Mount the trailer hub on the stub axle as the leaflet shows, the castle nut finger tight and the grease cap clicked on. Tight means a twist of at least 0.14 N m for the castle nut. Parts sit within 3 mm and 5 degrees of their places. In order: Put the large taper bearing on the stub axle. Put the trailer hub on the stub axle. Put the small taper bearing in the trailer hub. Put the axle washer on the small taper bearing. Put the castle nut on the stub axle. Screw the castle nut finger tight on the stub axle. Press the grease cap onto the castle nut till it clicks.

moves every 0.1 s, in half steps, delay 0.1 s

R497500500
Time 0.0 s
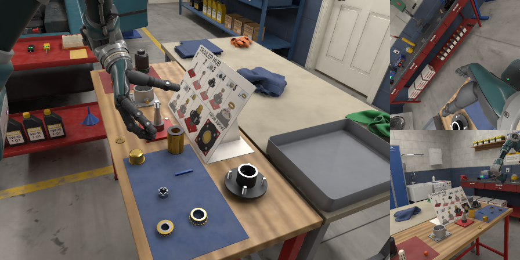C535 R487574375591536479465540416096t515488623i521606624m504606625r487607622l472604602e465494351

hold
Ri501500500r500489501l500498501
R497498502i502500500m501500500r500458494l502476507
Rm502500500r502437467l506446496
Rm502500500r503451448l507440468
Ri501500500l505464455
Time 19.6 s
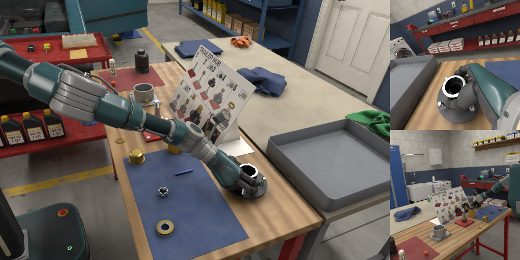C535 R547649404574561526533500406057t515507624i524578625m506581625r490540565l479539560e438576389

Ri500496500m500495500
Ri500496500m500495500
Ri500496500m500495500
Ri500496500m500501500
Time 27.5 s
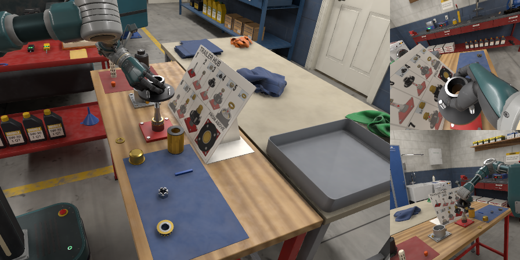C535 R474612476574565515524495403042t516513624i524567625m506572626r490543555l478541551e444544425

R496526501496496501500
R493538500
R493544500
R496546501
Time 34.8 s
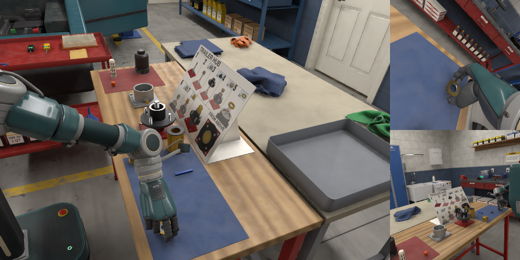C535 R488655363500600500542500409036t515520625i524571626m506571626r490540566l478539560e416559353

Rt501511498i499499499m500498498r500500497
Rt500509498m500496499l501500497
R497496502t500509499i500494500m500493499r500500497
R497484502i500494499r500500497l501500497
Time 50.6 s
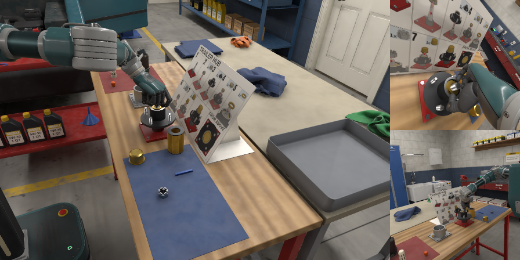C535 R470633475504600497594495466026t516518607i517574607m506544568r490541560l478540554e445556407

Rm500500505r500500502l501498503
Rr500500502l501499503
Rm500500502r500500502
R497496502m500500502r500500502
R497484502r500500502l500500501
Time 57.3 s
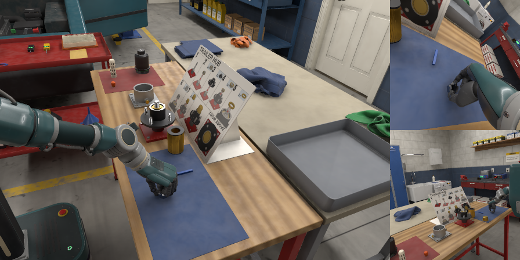C535 R484656393500600500600500505011t515528624i515564625m506544570r490540562l479539556e407560346

R497492502i502485495m500500497r500500497l500500498
R497482502
R495468511500496500500m500500497r500501497l500501498
R493460525500492500500
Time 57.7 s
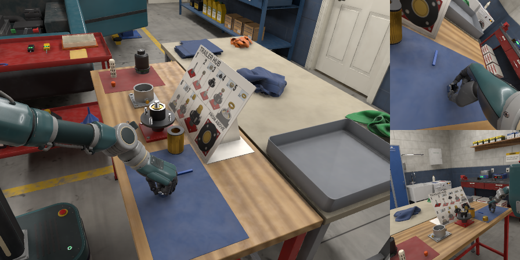C535 R483654393500600500600500505011t515528624i515564625m507544567r490540559l479540554e405559345

R490452544500488500500m500500497l500501498
R488444565500484500500
R486442579498480501500m500501498r500501499l500501499
R486444587498478501500
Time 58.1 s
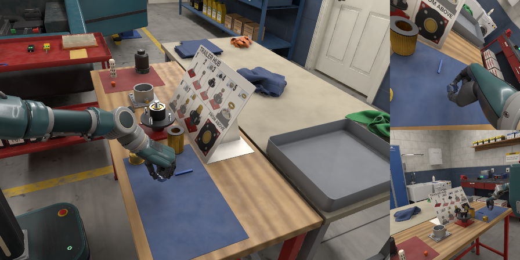C535 R482643404500600500599500515011t515528624i515564625m507544564r490541557l478541552e405559345

R485448588500478500500
R484450591500480500500r499502499
R483452592501480502500
R484456593501480502500
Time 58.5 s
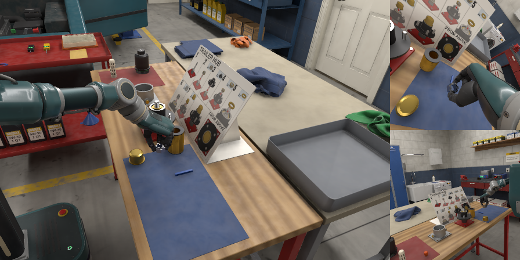C535 R479632423499600499595501531012t515528624i515564625m507545563r490543556l478542551e412558350

R484460593500480500500
R484462596500478500500
R484466596498478501500e549476551
R485470598500480503500e552472558
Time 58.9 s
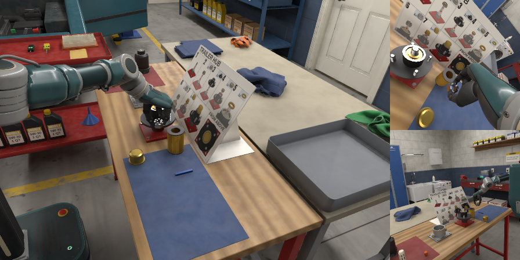C535 R476624444499600499589502545012t515528624i515564625m507545563r490543556l478542551e423555360

R484476601501480502500e549480561
R483486599500480500500e547490565
R484494591500482500500e542492564
R488504575500484500500e534494557
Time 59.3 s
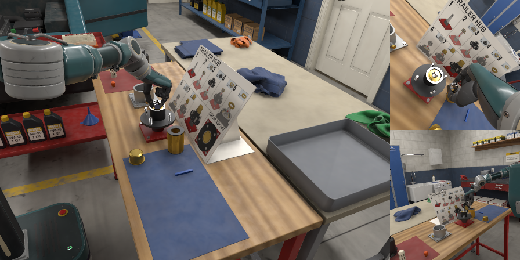C535 R473620465498600498581503558012t515528624i515564625m507545563r490543556l478542551e433551375

R490506554500488500500
R492504533502494499500
R495502516502498499500
hold
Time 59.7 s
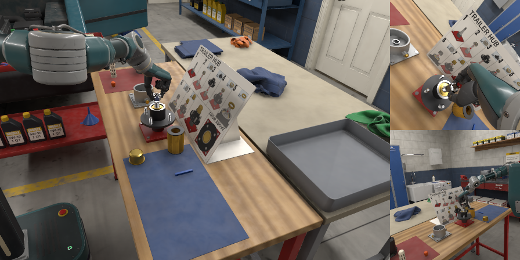C535 R471621476498600498577503564012t515528624i515564625m507545563r490543556l478542551e437551381

hold
hold
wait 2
R496510501
R494520499
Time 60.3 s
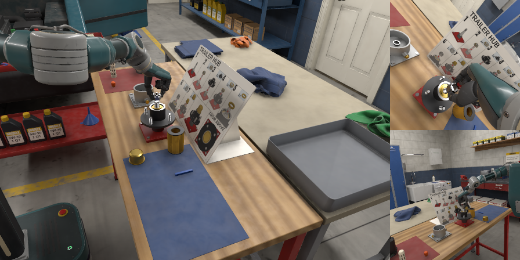C535 R471621476498600499577502564012t515528624i515564625m507545563r490543556l478542551e437551381

R496524501
R498522501501500502500
R498518501
R496514501t501516495
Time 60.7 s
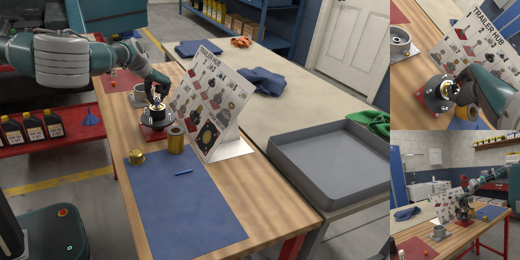C535 R471626476497600499577503564012t515528624i515564625m507545563r490543556l478542551e437553382

R496508501
hold
hold
R498502501497528500500
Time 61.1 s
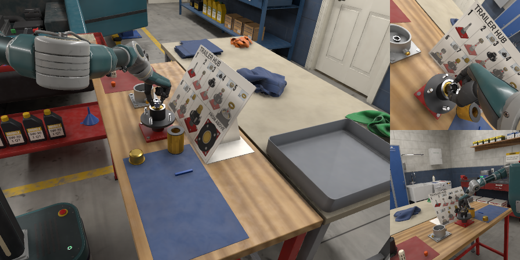C535 R471628476497600499577503564012t515528624i515564625m507545563r490543556l478542551e437554382

R497502500497558500500
R497502500497584500500
R499502498496602498500e527504574
R500502500496610498500
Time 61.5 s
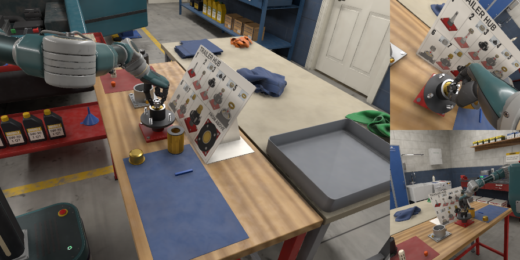C535 R471628476496600499597504522012t515528624i515564625m507545563r490543556l478542551e441555392

R500502500496612498500i502487496
R499502498494614499500
R499502498494614499500e511516593
R499502498494612499500e508490596
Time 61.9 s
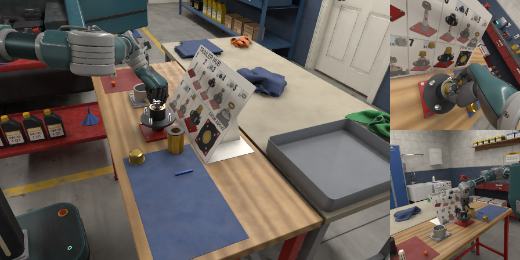C535 R471628476497600500582503443012t513527624i515563624m507545563r490543556l478542551e445558412

R499502498493612500500
R499502498493612500500t505517496
R498502497494612499500
R499502498496612498500
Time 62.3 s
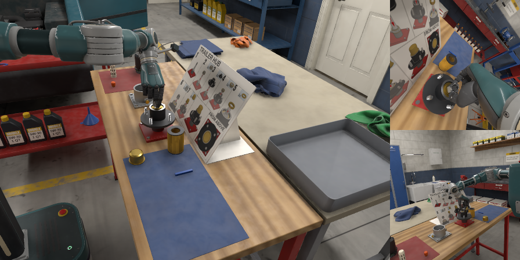C535 R470628476497600499513500401012t512527624i515564625m507545563r490543556l478542551e445561427

R499500498496612498500
R499500498496612498500
R499500498494612499500t506516495e498470521
R499500498496612501500e500458507
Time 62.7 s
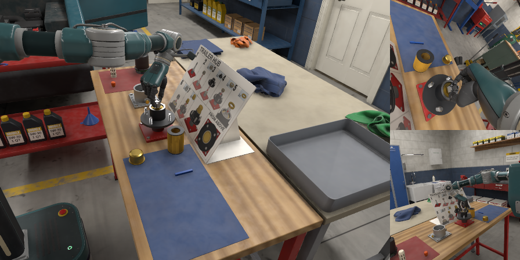C535 R470628476497600499436497423011t513528624i515565625m507545563r490543556l478542551e444560432

R499498498496614498500
R499498498498614497500
R498498497499610498500
R496498498497594500500
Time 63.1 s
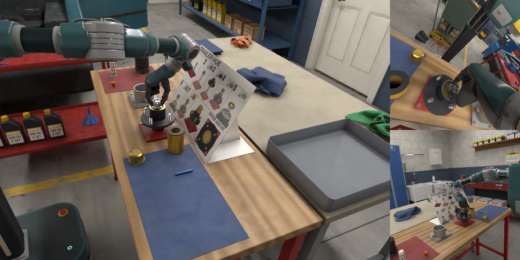C535 R471628476498600498400498496011t515529623i515566625m507545563r490543556l478542551e445558421

R496498498497572500500t503511497i502488497
R494498499500538497500t501504499i500496499
R494498499504506495500t501500500i500501500
R494498499504478495500t501499500i500502500
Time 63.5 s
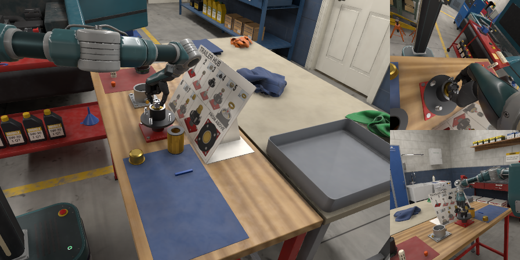C535 R470628476498600499407499537012t514528623i515566625m507545563r490543556l478542551e445558411

R496498501500454497500t501499500i500502500
R497498502500426500500t500498500i500502500
R498500501500404500500t500495500i500505500m500500502r500499501l500499501
R497500500500394500500t500494500m500499506r500499502l500500503
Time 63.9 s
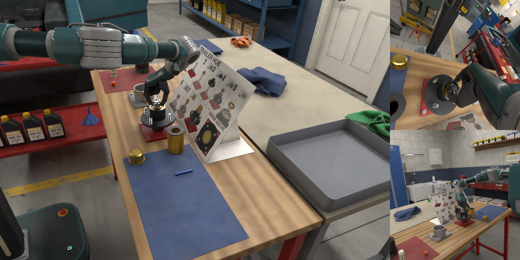C535 R470628476500600500400500495016t515526624i515569625m507545563r490543556l478542551e445558423

R497498500499390498500t500495501r500498506l501498505
R497498500499390498500m500500506r500499504l501499503
R497498500497390500500i500501500m500500506r501497504l501498503
R497498500497390500500r500498503l501499503
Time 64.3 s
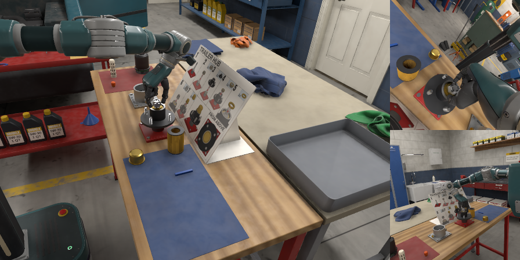C535 R470628476500600500435500424024t515520624i515573625m507544570r490541561l478540556e444555431

R497498500500392500500r500499503e500466500
R498498501500392500500l500500502
R498498501500392500500r500501502
R496498501500392500500l500500501
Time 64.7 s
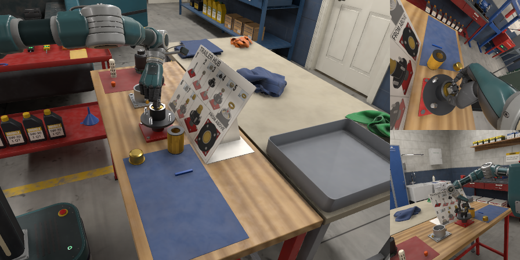C535 R471628476500600500512500401024t515520625i515574625m507544574r490539564l479539559e444547428

R496498501500392500500
R497500502500392500500e497468445
R497500502500392500500
R497498502502392499500e494492413
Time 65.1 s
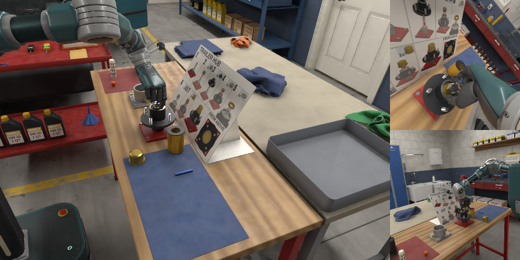C535 R471628476500600499580500441024t515520625i515574625m507544574r490540566l479539559e444540415

R496498501502392499500e490510398
R496498501502392499500e484522390
R497498502500394500500t500503500i500498500e479524397
R498498501501402502500t500506500i500492500e476532406
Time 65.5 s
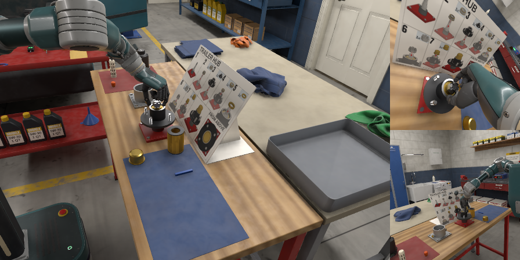C535 R470628476500600499598500518024t515520625i515574625m507544574r490540566l479539559e441543394

R501498502503416500500i500490500
R502498499503450498500t500505500i500495500
R498498501502482499500t500505500i500501500
R498500501501498502500t500505500
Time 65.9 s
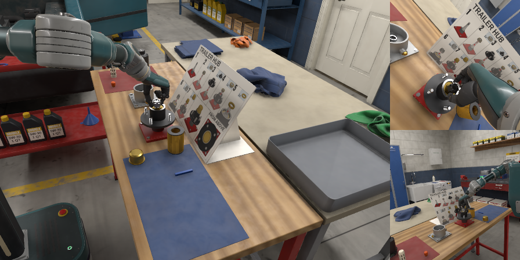C535 R470628476501600499577500564014t515526625i515567626m507544574r490540566l479539559e438546385

Rt501505498i501492498
Rt502511497i502485497m500500497r500500497l500500498
R498498501500506500500t502516495i503482495l501500497
R497498500500528500500m500500497r500500497
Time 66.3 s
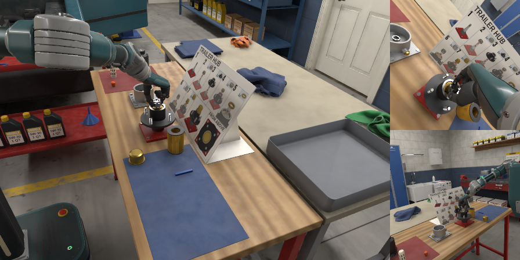C535 R470628476500600500577500563011t515528624i515565625m507544572r490540564l479539558e438546385

R497500500500556500500t501517495i502484495m500500497r500500497l501501497
R497500500500582500500i502483495m500500497
R497500500500602500500m500500497r500500497l500500498
R500498500499610498500t502516495m500500497r500501497l500500498e526506593
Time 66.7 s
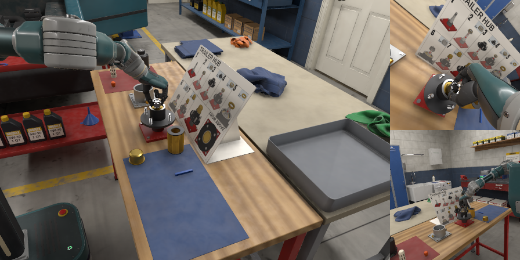C535 R470628476500600500598500521011t515528624i516565625m507544568r490540561l479540555e442548395

R499498498497612500500
R499498498497612500500i502484495m500500497r500501498l500501498
R499498498498610501500
R497498500498610501500e504520576
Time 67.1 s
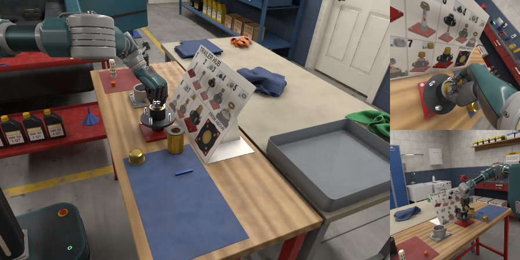C535 R471628476500600500581500442011t515527624i516564625m507544565r490541558l479540553e445552414

R497500500498612501500i502485495m500501499r499501499l500501499e499496583
R497500500499612498500e494484574
R497498500499610498500e494496559
R497498500500610500500r500502499e495508544
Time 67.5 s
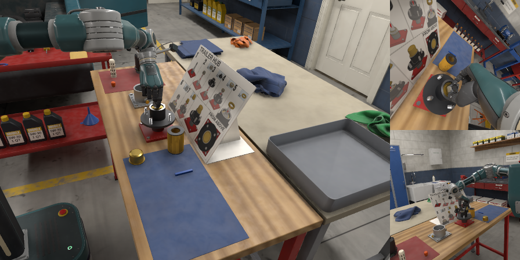C535 R470628476501600500511500401012t515527624i516564625m507545563r490542557l478541551e444551429

R497498500500610500500e495510531
R497498500500610500500
R497498500500610500500
R497498500502610499500t503518495
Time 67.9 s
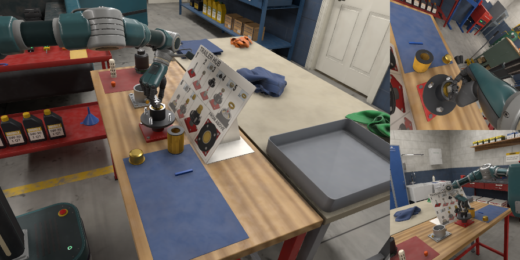C535 R470628476500600499434500425012t514527624i516564625m507545563r490543556l478541551e444555432

R497498500502610499500
R497496500502610499500
R497496500500608500500
R497496500500592500500
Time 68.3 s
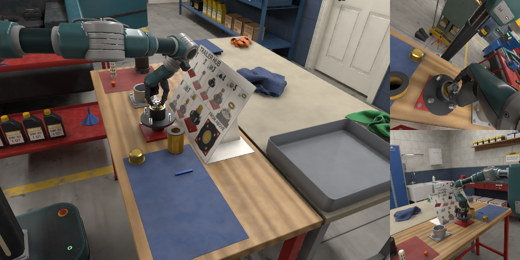C535 R470628476500600499400500497012t514528624i516564625m507545563r490543556l478541551e445558419

R497496500502570499500t503514497i502488497
R497496500503536498500t501505499i500496499
R497494500503504498500t500499500i500501500
R497496500502476499500t501498500
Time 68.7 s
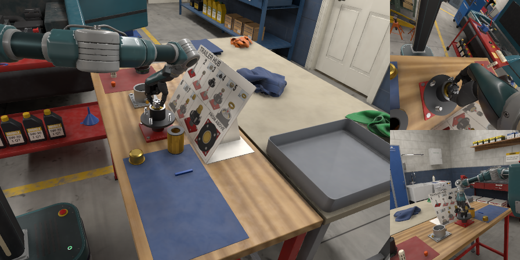C535 R470628476500600500407500538013t513527624i515565626m507545563r490543556l478541551e445557410

R498498501502454499500i500501500
R498500501500426500500t500498500i500501500
R497500500499404498500t500495500i500505500m500500502r500499501l500499501
R497500500499392498500t500494500i500507499m500499505r500500503l500499504
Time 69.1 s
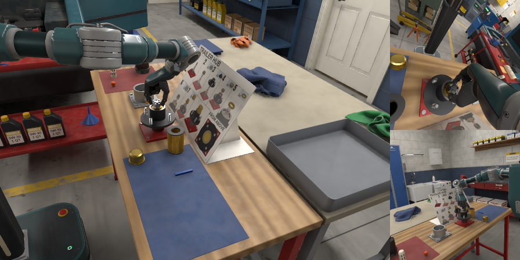C535 R470628476499600501400499496017t514525624i515568626m507545563r490543556l478541551e445558423

R497500500499390498500t501496500m499500506r500499504l500499503
R497500500500390500500i500503500m499500506r500497505l501499506e493478548
R497498500499388498500m500500505r500498505l501499504
R497498500500388497500i500499500m500499504r500499505l501499504
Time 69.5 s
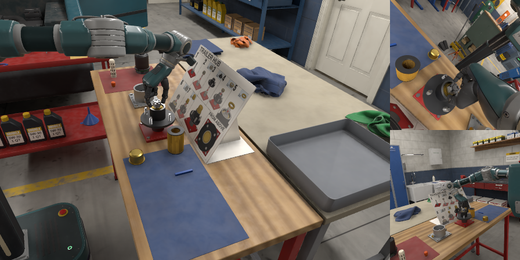C535 R470628476499600501434500424024t515520624i515575625m506544571r490541561l478540557e444554432

R498500501500390497500i500499500r500500502
R498500501499392498500r500500502
R497498500499392498500m500500501
R497498500500390500500
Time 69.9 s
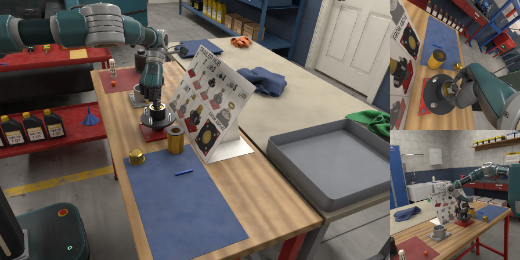C535 R471628476500600500512500401024t515520624i515574625m506543573r490540565l479539560e444547428

R497498502500390500500e497460452
R497498502500392500500
R497498502502392499500
R496500501502392499500e495500405
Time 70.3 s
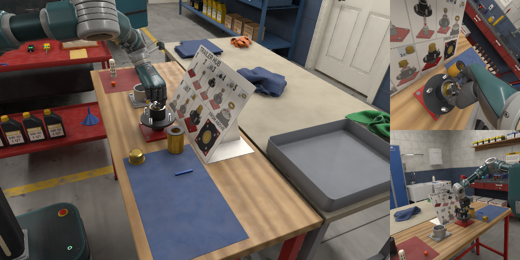C535 R471628476500600500581500441024t515520624i515574625m506543574r490540566l479539560e443539415

R496500501502392499500e491518393
R497500502502392499500e485530387
R497498502502392499500t500503500i500498500
R498498501502400499500t500508500i500492500e474526407
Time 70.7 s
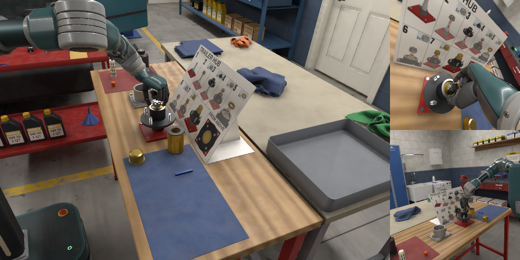C535 R470628476500600500598500519024t515520624i515574625m506543574r490540566l479539560e441543393

R498496501502414499500t500501500i500499500
R500498500503450500500t500507499i500493499m500500499r500500499l500500499
R501498502503484500500t500503500i500496500m500501500r500500501l500501500
Rr500500501l500500501
